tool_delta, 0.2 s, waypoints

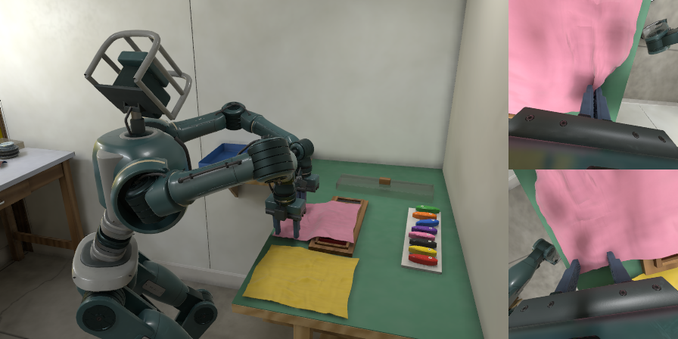R 82 643 1124, 6 99 14, 89 1 -46, 50. L 141 644 1298, -1 100 0, -90 -1 43, 3. Base. Camera 658, -1 36 93, 100 3 0

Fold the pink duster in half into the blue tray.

R500500504500500500501 L500500501500500500503 B500500500
